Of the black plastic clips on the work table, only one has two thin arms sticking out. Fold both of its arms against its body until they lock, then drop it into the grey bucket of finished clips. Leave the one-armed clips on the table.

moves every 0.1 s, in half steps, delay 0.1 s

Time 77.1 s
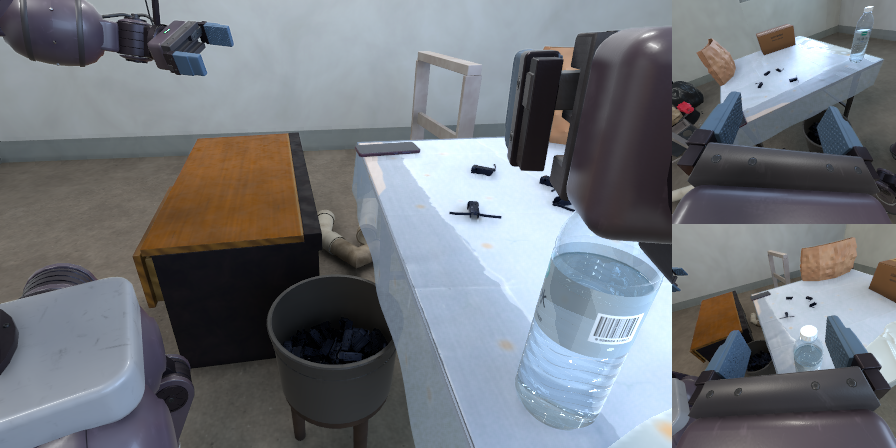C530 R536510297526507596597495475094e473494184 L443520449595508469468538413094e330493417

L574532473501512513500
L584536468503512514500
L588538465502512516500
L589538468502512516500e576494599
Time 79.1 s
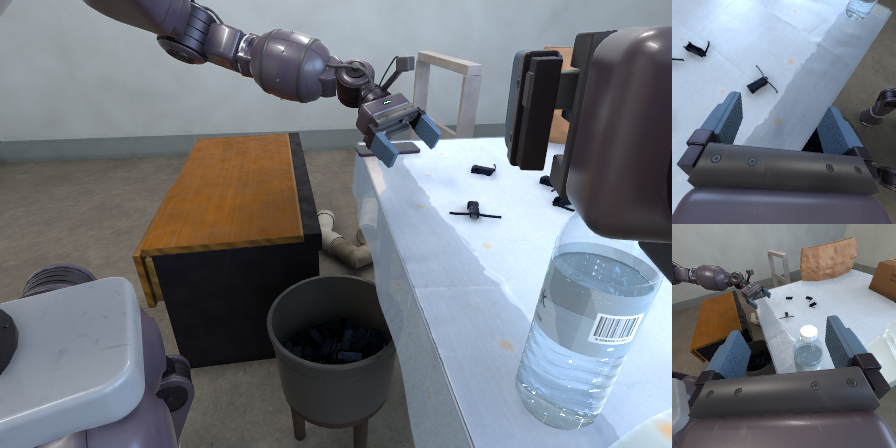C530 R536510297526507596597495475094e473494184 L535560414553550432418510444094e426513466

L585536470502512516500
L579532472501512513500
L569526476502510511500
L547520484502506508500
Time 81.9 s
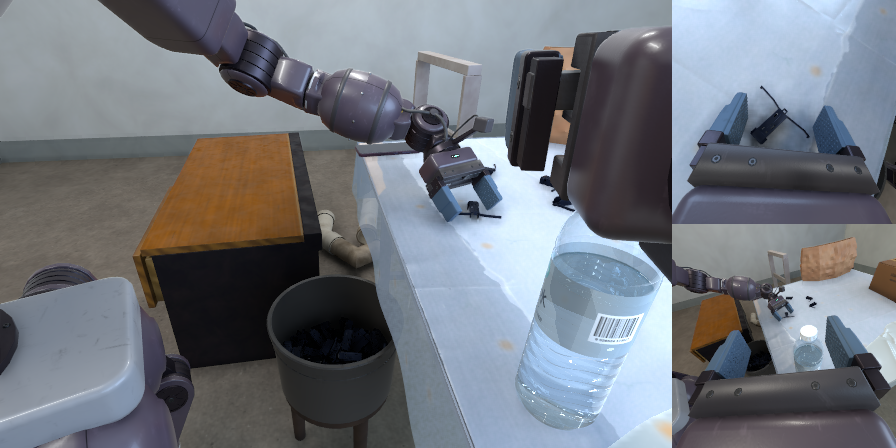C530 R536510297526507596597495475094e473494184 L558581400537557426411500455082e459525445

hold
L500498500
L500494500502502501490
L500494500500502500460
L502498501500500500460
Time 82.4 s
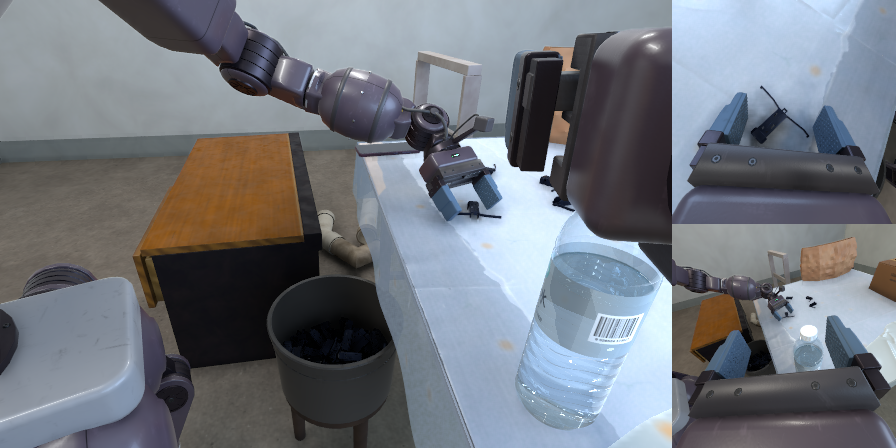C530 R536510297526507596597495475094e473494184 L558581400536558427410500456082e460525446

L500502500500500500460
L500498500500500500460
L500498500500500500490
L500500500500500500490
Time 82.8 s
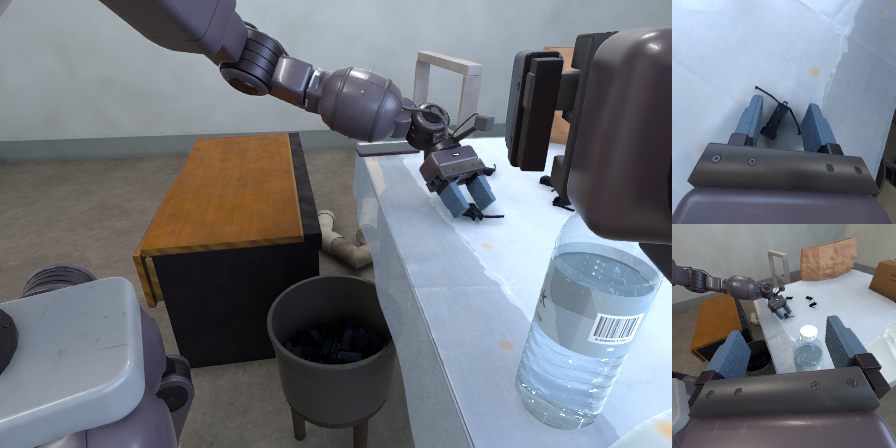C530 R536510297526507596597495475094e473494184 L558581400536557426410500456042e460525446

L500502500500500500490
L500500500500500500465
hold
hold
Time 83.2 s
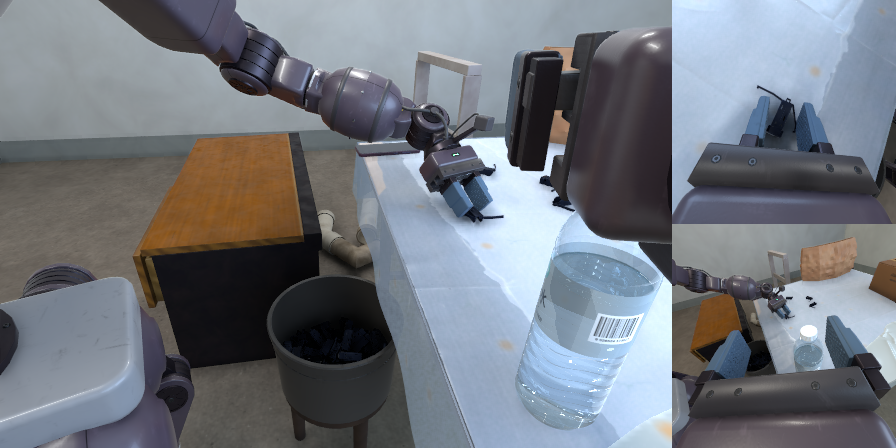C530 R536510297526507596597495475094e473494184 L558581400536557426410500456028e460525446

hold
hold
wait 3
L501500498
hold
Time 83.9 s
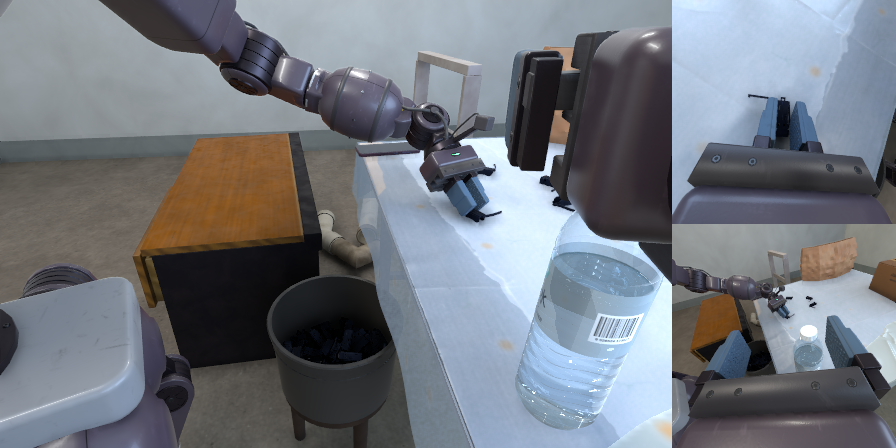C530 R536510297526507596597495475094e473494184 L558581400536557426410500456019e460524446

hold
hold
L500498500500496500500
L502496501500490500500
L502496501500480500500
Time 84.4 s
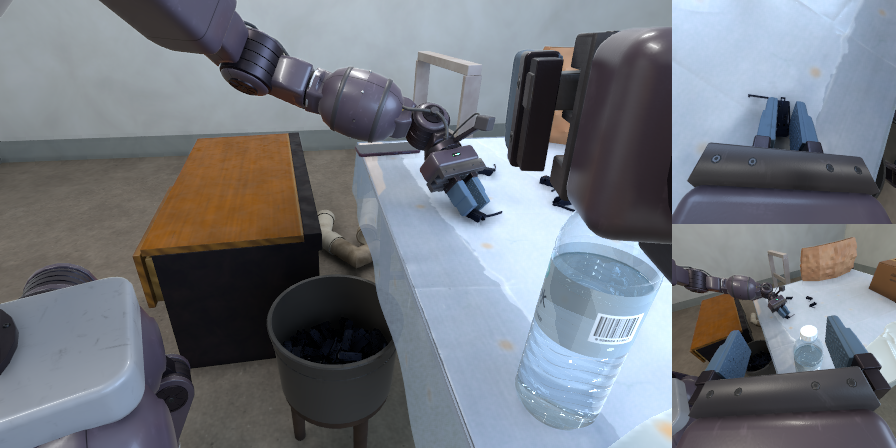C530 R536510297526507596597495475094e473494184 L558580400537557427411500455018e459524446

L503496502500474500500
L503498502500470500500
L505500503501470498500
L502502504501470498500
